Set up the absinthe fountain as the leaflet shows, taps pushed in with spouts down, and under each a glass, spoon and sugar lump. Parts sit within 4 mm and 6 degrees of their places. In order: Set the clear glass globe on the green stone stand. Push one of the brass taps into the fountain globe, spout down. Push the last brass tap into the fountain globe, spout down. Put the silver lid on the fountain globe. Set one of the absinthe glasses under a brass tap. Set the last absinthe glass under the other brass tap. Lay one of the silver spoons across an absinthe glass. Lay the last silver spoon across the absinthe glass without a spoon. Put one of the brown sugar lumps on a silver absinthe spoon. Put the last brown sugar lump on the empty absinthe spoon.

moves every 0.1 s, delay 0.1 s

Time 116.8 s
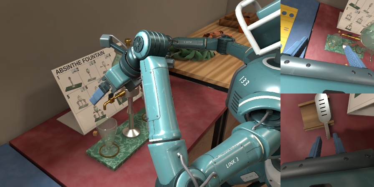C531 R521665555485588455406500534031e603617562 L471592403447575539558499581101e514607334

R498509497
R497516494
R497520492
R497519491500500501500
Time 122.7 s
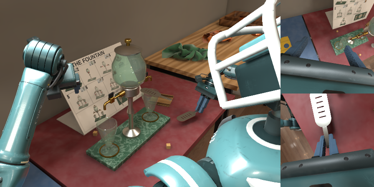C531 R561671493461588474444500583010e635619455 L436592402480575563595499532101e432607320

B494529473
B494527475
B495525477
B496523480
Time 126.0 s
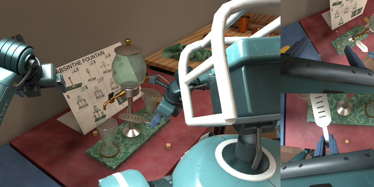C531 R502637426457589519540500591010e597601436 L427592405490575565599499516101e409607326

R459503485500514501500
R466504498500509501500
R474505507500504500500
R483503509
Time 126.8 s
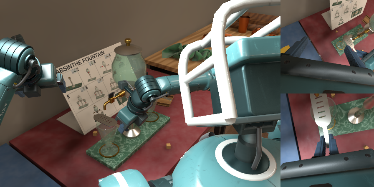C531 R479639423463588529560500580010e570598432 L427592405490575565599499516101e409607326

hold
R501501500500501500500
R502503500500502500500
R502506500
R502508500500501500500
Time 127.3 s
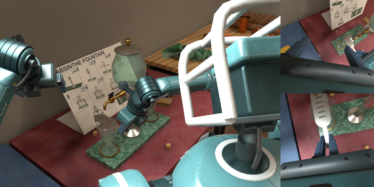C531 R479640423463588529561499579010e570598432 L427592405491575565599499516101e409607326

R501507500
R500505500500501500500
hold
R500501500500500500521
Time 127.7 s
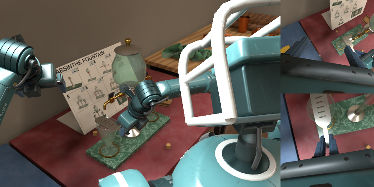C531 R480643423463588530562499578010e570600432 L427592405491575565599499516101e409607326

hold
hold
hold
hold
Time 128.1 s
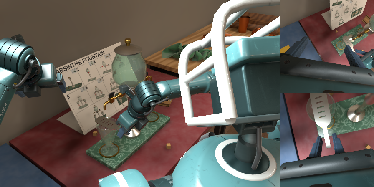C531 R480643423463588530562499578031e570600432 L427592405491575565599499516101e409607326

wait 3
R502496499
R504491497
R508485496500499501500
R514483497501498501508
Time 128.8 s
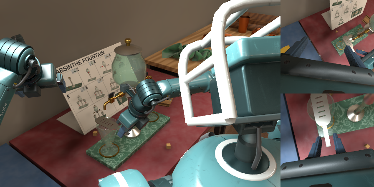C531 R481641422463588530562499578031e570599432 L427592405491575565599499516101e409607326

R523489502501494501500
R531499508502490502500
R537512516503486504500
R541522520503483504500
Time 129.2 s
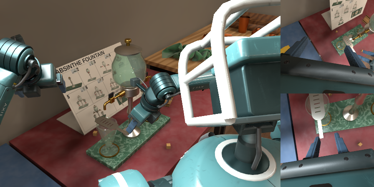C531 R490637423459587528555499584039e582598435 L427592405491575565599499516101e409607326

R542528522502482504500
R541531523502482505500e567524489
R540532523501483505500
R539532523501483505500
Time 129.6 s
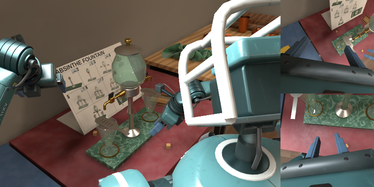C531 R508648432446582518531499595039e611609434 L427592405491575565599499516101e409607326

R536531521500483505500
R533528518500484504500
R525521514500488503500
R516513509500492502500
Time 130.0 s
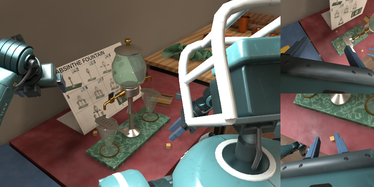C531 R524661441437578504507500600039e632617424 L427592405491575565599499516101e409607326

R507506504
hold
R500500500500500500500
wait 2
R497504500
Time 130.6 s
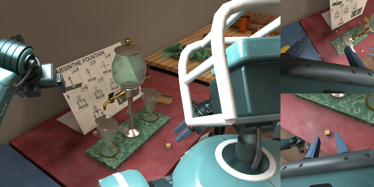C531 R529665443436576499499501600039e635618422 L427592405491575565599499516101e409607326

R494510499501499500500
R490516499
R486520499
R486519499
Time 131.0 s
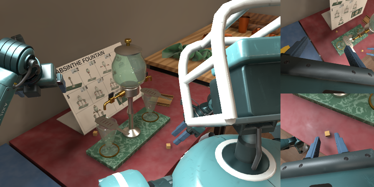C531 R526669443436577499499500600039e633620423 L427592405490575565599499516101e409607326

R488515500
R492510500
R495505500
R498502500
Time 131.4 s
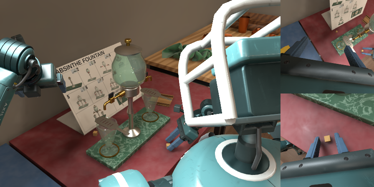C531 R521676443436577499498500600039e628624425 L427592405491575565599499516101e409607326

hold
hold
R500500500500500500460
hold
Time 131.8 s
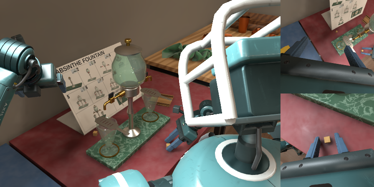C531 R520676443436577499499500600039e628624426 L427592405491575565599499516101e409607326

hold
hold
hold
hold
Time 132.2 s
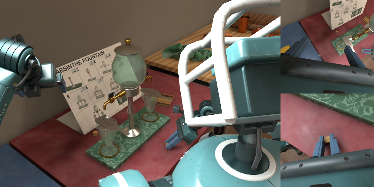C531 R520676443436577499499500600015e628624426 L427592405491575565599499516101e409607326

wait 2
R500496500
R500491500
R499484503500502500500e500490502
R497477508500503500500
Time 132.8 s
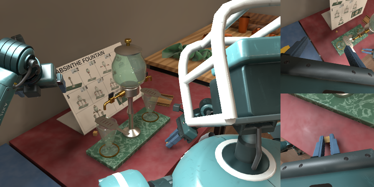C531 R520674443436577500499500600014e628623426 L427592405491575565599499516101e409607326

R494468517500507500500
R491460525500511500500
R490453532500515499500
R491450537500518499500
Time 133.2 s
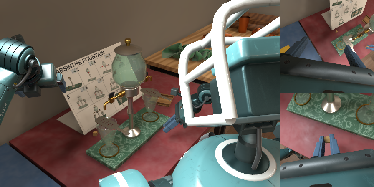C531 R517658452436577508512500599014e625617428 L427592405490575565599499516101e409607326

R492451540500521500500
R492455543501523500500e479475508
R490465547501523500500e475477508
R488476549500521500500
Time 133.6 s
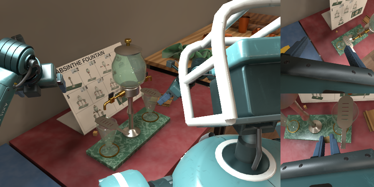C531 R514637470442577528543500590014e617608432 L427592405490575565599499516101e409607326

R485490543500516500500
R483500532501511500500
R485504520
R490503511
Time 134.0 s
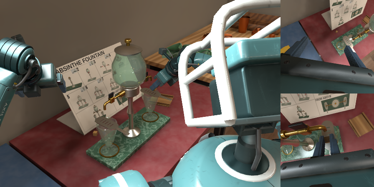C531 R507633487450577539561500579014e604603435 L427592405490575565599499516101e409607326

R495502504
hold
R500501500
hold
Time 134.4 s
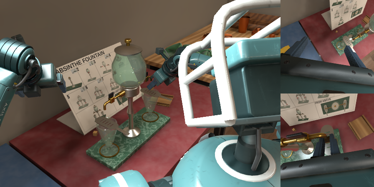C531 R505634488450577540561499579014e600603435 L427592405491575565599499516101e409607326

hold
hold
R499502500
R498504501499501500500
R498506501
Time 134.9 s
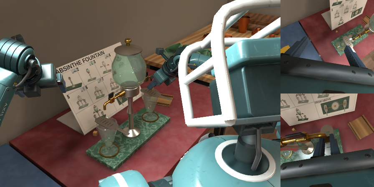C531 R505634488450577540561499579014e600604435 L427592405491575565599499516101e409607326

R499507501499500500500
R499507501
R499506500
hold
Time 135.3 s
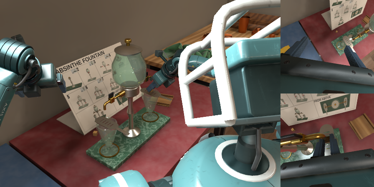C531 R505637489450577539562501579014e599605436 L427592405491575565599499516101e409607326

R500501500500500500525
hold
hold
hold
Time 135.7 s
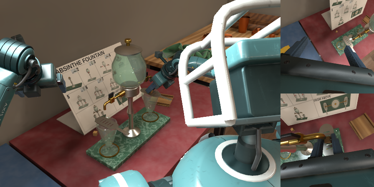C531 R505638489450577539562500579028e599605436 L427592405491575565599499516101e409607326

hold
hold
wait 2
R503495498 L501508505500503500460
R507490496 L502519512501507500460
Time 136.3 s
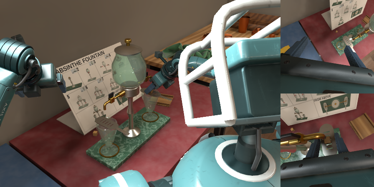C531 R505638489450577539562500579039e599605436 L427592405491575565599499516101e409607326

R513483494 L504532521502512500460
R520480494 L505543528502516500460
R531483502 L506551533502519500462
R541489510 L507553535503521500500
